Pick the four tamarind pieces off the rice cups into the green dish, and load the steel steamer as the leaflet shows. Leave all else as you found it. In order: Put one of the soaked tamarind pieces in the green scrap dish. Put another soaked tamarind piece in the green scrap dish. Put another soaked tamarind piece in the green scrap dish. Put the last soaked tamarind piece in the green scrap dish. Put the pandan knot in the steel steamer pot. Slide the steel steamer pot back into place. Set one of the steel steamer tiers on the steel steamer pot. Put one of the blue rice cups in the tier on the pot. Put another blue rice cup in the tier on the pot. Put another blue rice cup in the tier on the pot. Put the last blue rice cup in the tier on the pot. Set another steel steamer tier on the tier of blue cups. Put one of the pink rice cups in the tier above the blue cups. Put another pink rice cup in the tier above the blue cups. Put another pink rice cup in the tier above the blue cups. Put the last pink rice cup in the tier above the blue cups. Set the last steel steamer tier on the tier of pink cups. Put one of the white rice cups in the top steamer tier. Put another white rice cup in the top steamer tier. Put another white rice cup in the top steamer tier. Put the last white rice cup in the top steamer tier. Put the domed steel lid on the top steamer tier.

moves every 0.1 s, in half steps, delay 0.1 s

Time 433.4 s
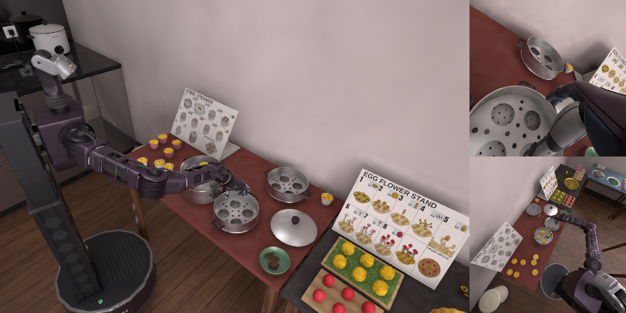C538 R514726475500600500594500534078t512494604i520585606m505585606r492534555l482533550e442664424

R524528459500534500500
R519526470498530498500
R511526481498524498500
R503516490
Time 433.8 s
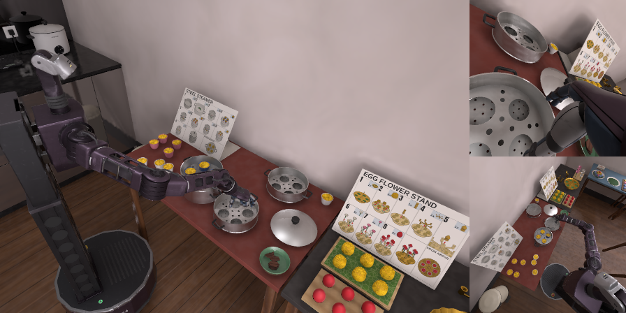C538 R519732467500600500599500513078t512494604i520585606m505585606r492534555l482533550e443667427

R500504498500504500500
R498498500
hold
hold
hold
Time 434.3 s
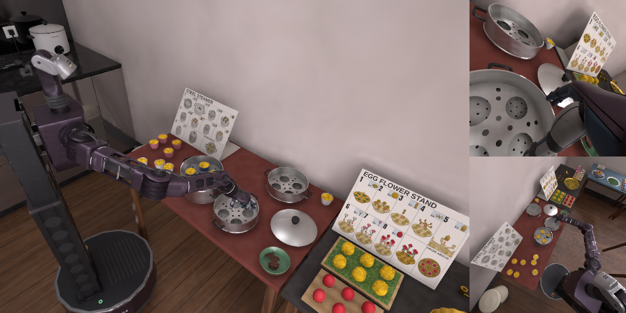C538 R520734466500600500600500507078t512494604i520585606m505585606r492534555l482533550e443668428

R498498502
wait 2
R496484501
R496470501e501482494
R498462502
R498462500
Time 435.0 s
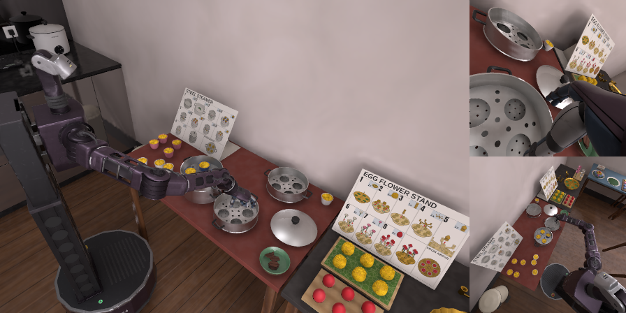C538 R519730466500600500600500507078t512494604i520585606m505585606r492534555l482533550e443666427

R498476502
R498490502
hold
hold
B503497500
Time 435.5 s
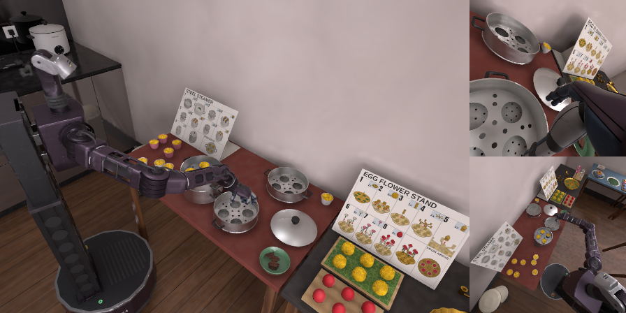C538 R519726466500600500600500507078t512494604i520585606m505585606r492534555l482533550e443664426

B511488500
B522476500
B531467500
B533464500
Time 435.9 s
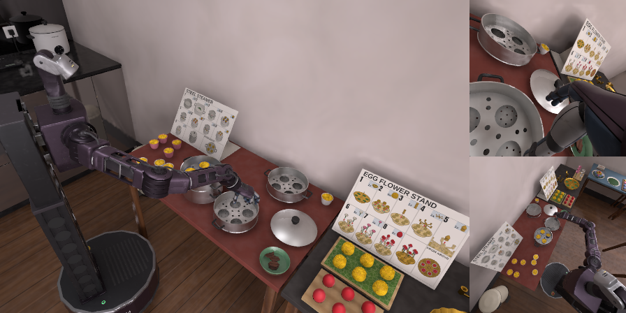C538 R525725465501600500600499507078t512494604i520585606m505585606r492534555l482533550e450664425

B531466499
B523475499
B513487500
hold
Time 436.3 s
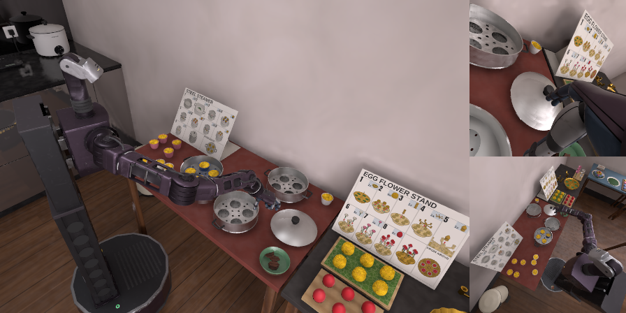C538 R545727460500600500600500507078t512494604i520585606m505585606r492534555l482533550e468664420

hold
hold
hold
hold
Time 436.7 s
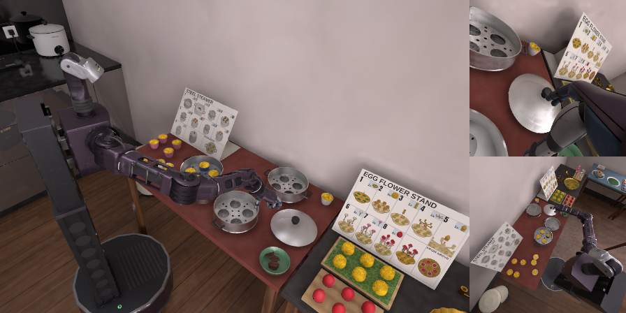C538 R545726460501600500600499507078t512494604i520585606m505585606r492534555l482533550e469664420

hold
hold
R491496503500492500500
R487496506500484500500
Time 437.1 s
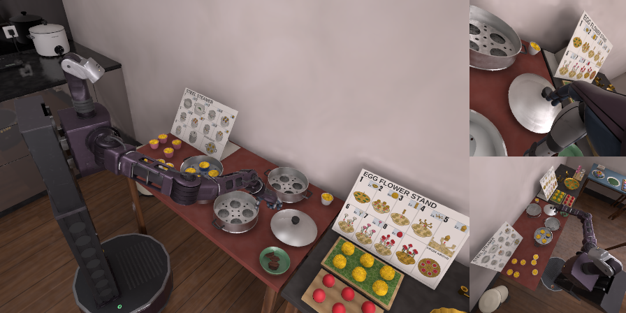C538 R545726460500600500600500507078t512494604i520585606m505585606r492534555l482533550e469664420

R480498509500474500500
R474500512500468500500
R470502512500464500500
R470502514500462500500
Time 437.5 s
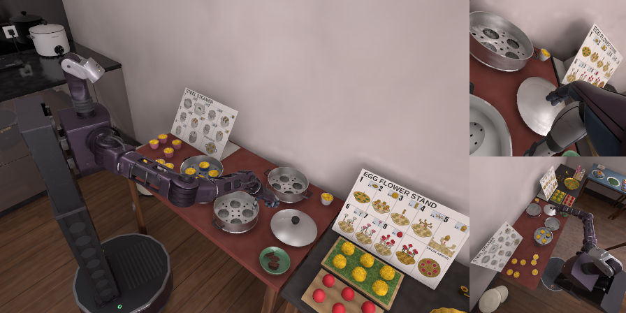C538 R542726462500600500597500524078t512494604i520585606m505585606r492534555l482533550e467663417

R469504516500462500500
R469504516500462500500
R470504514500462500500
R470504514500460500500
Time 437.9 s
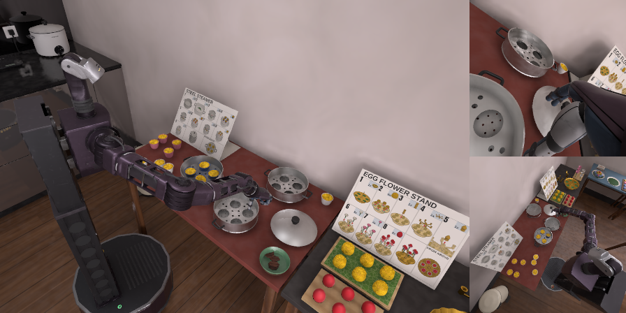C538 R536727465501600499587500550078t512494604i520585606m505585606r492534555l482533550e465663413

R467504515500460500500
R467504515500462502500
R470502514500462502500
R470504514500462500500
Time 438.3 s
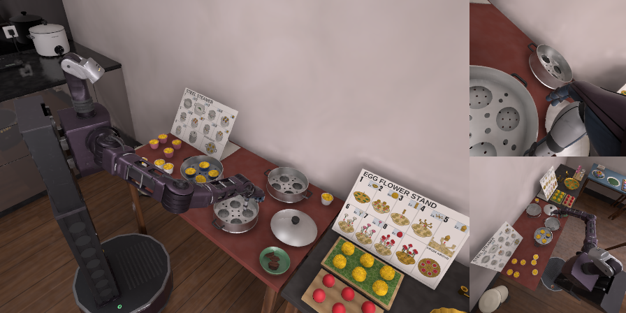C538 R530728467501600500569500572078t512494604i520585606m505585606r492534555l482533550e464664411

R469504516502462500500
R469504516500460500500
R469506516500460500500
R469508516500460500500
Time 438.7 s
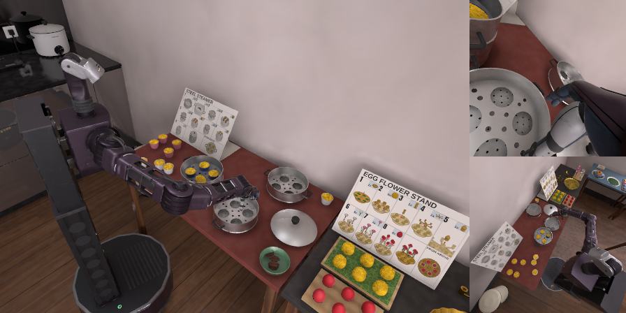C538 R524729470501600500547500589078t512494604i520585606m505585606r492534555l482533550e464665411

R470508514500462502500
R470508514500462502500e506504511
R472508512500464500500
R476510513500464500500
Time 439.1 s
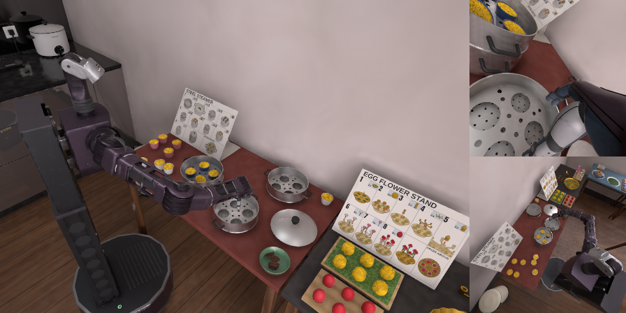C538 R518731473500600500523500597078t512494604i520585606m505585606r492534555l482533550e464667413

R480514509500470500500
R489512506500478500500
R493508503500488500500
hold
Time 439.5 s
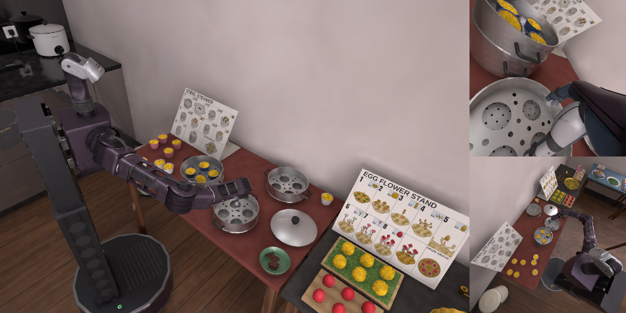C538 R514734475500600500498500600078t512494604i520585606m505585606r492534555l482533550e466669415

hold
hold
R500522500i500499500
R500548500
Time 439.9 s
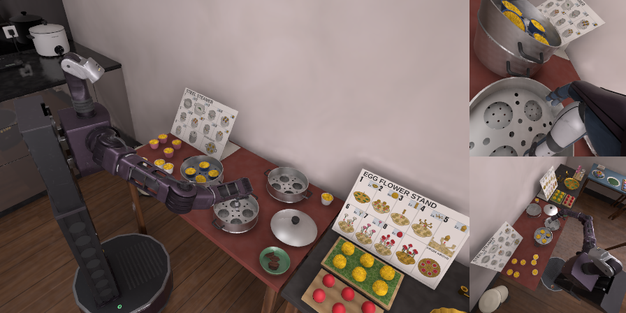C538 R514734475500600500496500600078t512494604i520585606m505585606r492534555l482533550e466669416

R500564502
R498566502
R498560500
R498552500
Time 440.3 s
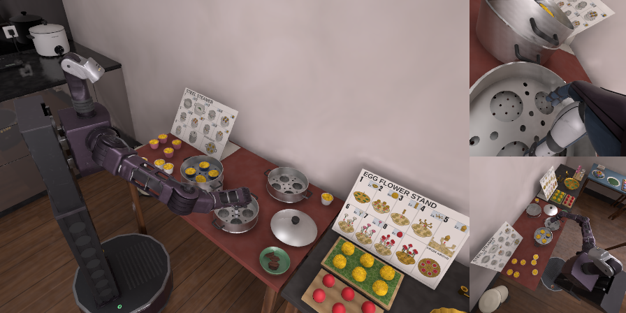C538 R514746475500600500496500600078t512494604i520584606m505585606r492534555l482533550e466675420

R498536500
R498524502
hold
R498502502
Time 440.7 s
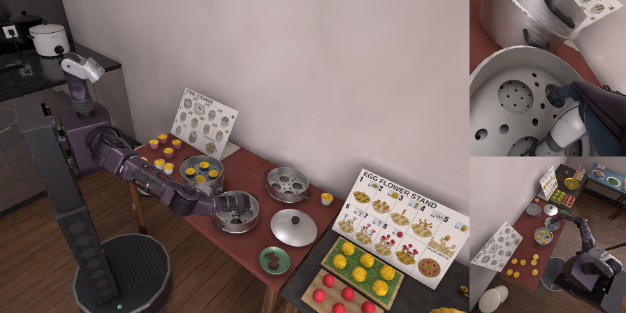C538 R514755475500600500496500600078t512494604i520584606m505585606r492534555l482533550e466681423

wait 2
Rt500506500i500496500m500496500
hold
Ri500496500m500496500
Rt500505500i500497500m500496500
Rt500505500i500496500m500495500
